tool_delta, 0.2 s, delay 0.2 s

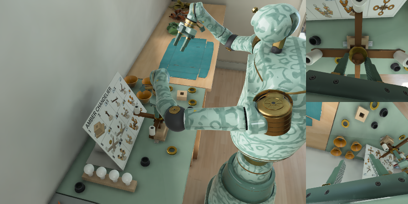R 124 724 1301, -43 88 -22, 46 0 -89, 64. L 8 891 948, -2 100 -1, 49 2 87, 42. Base. Camera 1047, -2 66 76, 100 3 0

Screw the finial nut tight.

R500500500 L500501500500500389500
